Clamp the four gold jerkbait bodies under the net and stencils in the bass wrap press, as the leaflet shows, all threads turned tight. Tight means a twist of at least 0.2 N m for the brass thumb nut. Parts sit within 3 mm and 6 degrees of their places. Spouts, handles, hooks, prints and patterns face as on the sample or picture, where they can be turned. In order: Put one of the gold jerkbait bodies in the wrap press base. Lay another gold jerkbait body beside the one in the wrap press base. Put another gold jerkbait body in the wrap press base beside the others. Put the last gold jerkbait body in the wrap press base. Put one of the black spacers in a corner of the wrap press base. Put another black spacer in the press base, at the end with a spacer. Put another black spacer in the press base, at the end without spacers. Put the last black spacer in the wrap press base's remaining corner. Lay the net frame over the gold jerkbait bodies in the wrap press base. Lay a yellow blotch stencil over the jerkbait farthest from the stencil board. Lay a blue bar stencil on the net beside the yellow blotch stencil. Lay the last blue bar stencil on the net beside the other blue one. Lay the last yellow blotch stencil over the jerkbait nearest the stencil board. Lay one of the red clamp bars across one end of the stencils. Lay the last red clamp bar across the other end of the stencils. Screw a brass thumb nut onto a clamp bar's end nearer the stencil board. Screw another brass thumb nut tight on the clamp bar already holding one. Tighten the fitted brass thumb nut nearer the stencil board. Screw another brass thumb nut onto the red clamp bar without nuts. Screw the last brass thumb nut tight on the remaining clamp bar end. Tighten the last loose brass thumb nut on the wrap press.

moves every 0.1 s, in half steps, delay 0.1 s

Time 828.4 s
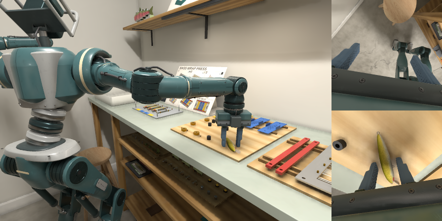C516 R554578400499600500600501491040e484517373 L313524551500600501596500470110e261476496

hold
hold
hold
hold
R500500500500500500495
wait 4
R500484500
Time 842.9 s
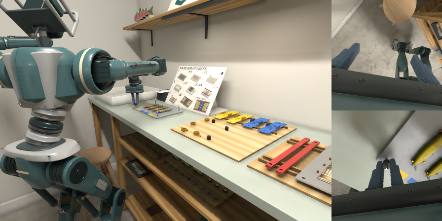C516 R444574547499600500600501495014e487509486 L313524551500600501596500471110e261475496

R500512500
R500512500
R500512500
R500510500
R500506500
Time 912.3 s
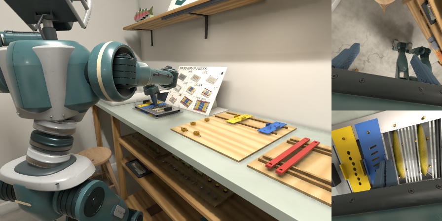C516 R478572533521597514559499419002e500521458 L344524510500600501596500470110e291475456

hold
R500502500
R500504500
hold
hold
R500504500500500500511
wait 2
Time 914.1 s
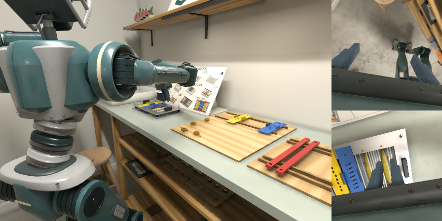C516 R500561517523596516559500419017e519517443 L344524510500600501596500470110e291475456

R604500423501500497500
R604500423
R604500423
R606500422501502497500
R604500423
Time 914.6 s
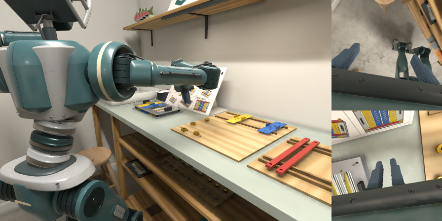C516 R528561497524596517559500419017e535517418 L344524510500600501596500470110e291475456

R604500423501500497500
R606498422
R606500422502500499500
R604500423
R604500423501500497500
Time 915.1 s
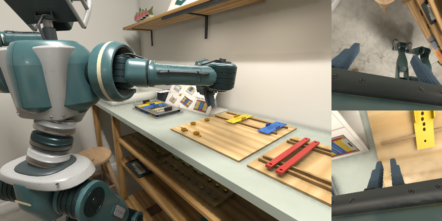C516 R557561476525595519558500419017e540514392 L344524510500600501596500470110e291475456

R604500423501500497500
R604498423503500496500
R606498422
R606498422501502497500
R604500423501502497500
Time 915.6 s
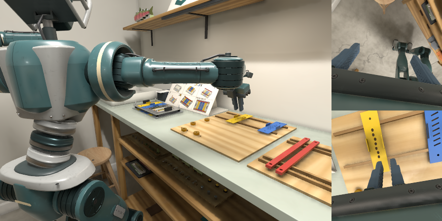C516 R585561455527594520558500419017e539510376 L344524510500600501596500470110e291475456

R604502423
R604506423501500497500
R593518432
R571532446501500497500
R545540466501500497500
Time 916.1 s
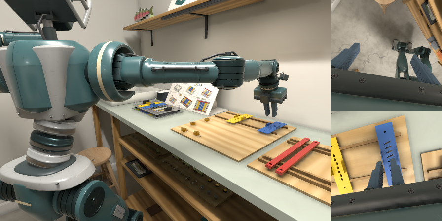C516 R611564436529594521558501418017e539509374 L344524510500600501596500470110e291475456

R521536484501500497500
R507524496
R502510499
hold
hold
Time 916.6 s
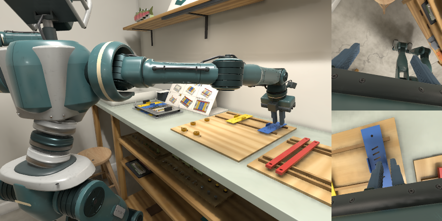C516 R615571433530593522558500418017e539511376 L344524510500600501596500470110e291475456

hold
hold
hold
R499498503
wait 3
R500512500
R499522498
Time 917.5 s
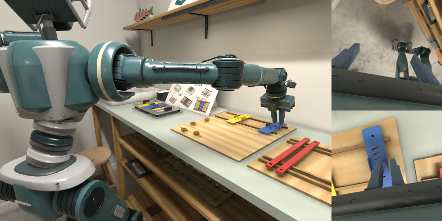C516 R615570433530593521558500418017e539511376 L344524510500600501596500470110e291475456

R499524498
R500520500
R500512500
hold
hold
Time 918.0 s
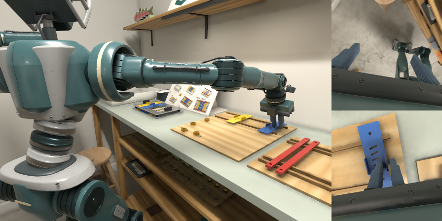C516 R615575433530593522558500418017e539512376 L344524510500600501596500470110e291475456

R500500500502498499483
hold
R500500500500500500500
hold
hold
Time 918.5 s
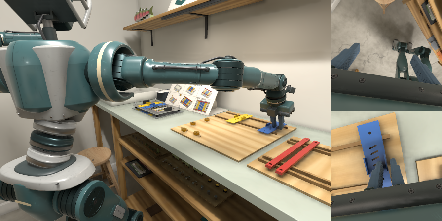C516 R615575433530593522558501419017e539512376 L344524510500600501596500470110e291475456

hold
hold
hold
R500484500
R498462501
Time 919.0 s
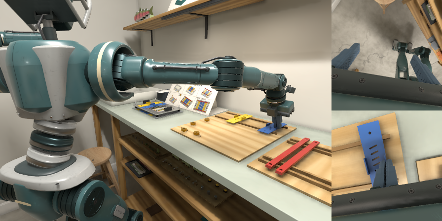C516 R615575433530593522558501419002e539512376 L344524510500600501596500470110e291475456

R489428506
R476406515
R448412535
R422434553
R405466567
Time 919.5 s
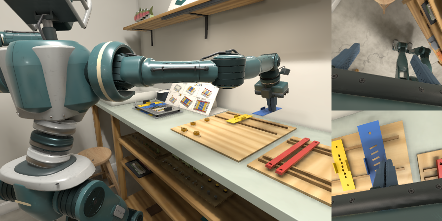C516 R607556438530593522558500419002e538508372 L344524510500600501596500471110e291475456

R397488574
R391502577
R391502577
R391502577
R393502576e508508544 Le501500502
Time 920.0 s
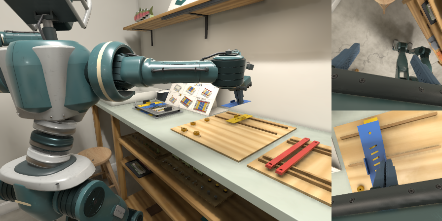C516 R579553458530593522558500419002e539508373 L344524510500600501596500470110e291475456

R393502576e508506553
R393498576
R390502575
R392500574
R392500574
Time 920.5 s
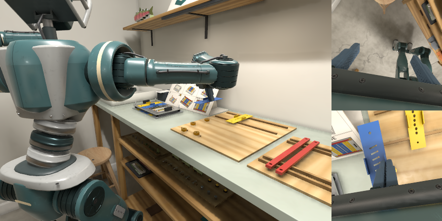C516 R550553478530593522558500419002e540511389 L344524510500600501596500471110e291475456

R393500576501500502500e489510593
R393500576e481506599
R393500576e473506601
R392502574
R392502574
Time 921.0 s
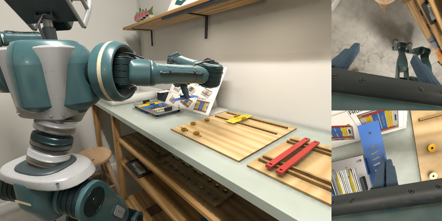C516 R522552498530593522558500419002e536514415 L344524510500600501596500470110e291475456

R392500574
R395502575
R396516572
R404534566500498500500
R430556547
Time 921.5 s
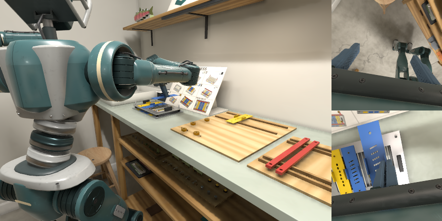C516 R493555517530593521558500419002e521516441 L344524510500600501596500470110e291474456

R461568528
R484560513
R496538505
R500518500
hold
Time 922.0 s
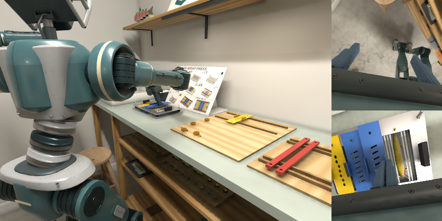C516 R485568523530593522559500419002e512522449 L344524510500600501596500470110e291475456

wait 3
R500500500
R500502500499500498500
R500506500
R498508501
R498510501
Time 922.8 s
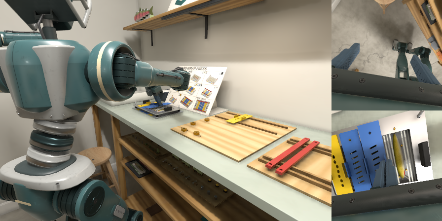C516 R485569523531593521559499419002e512523449 L344524510500600501596500470110e291475456

R500510500
R500510500
R500508500
R500506500
R500504500
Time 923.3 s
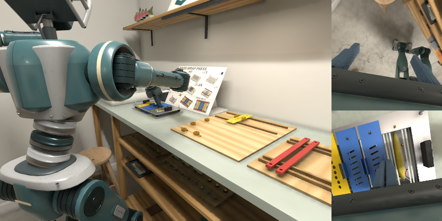C516 R485572523531593521559499419002e512524449 L344524510500600501596500470110e291475456

hold
hold
R500502500499500498511
hold
R500500500
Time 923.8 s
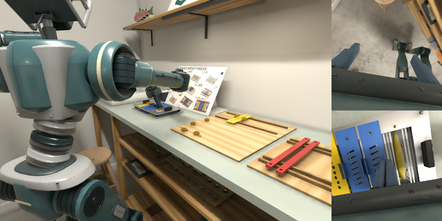C516 R485572523531593521559499419006e512524449 L344524510500600501596500470110e291475456

hold
R500490500
R500476500
R514460492
R540448478499500503500
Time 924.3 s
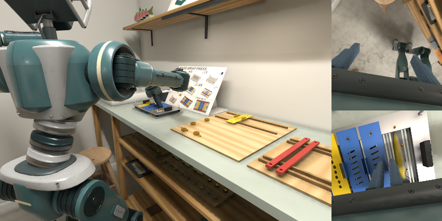C516 R485570523531593521559499419013e512523449 L344524510500600501596500470110e291475456

R570454462498500505504
R595474449497502504500
R606492443
R609500441497500504500
R610500443
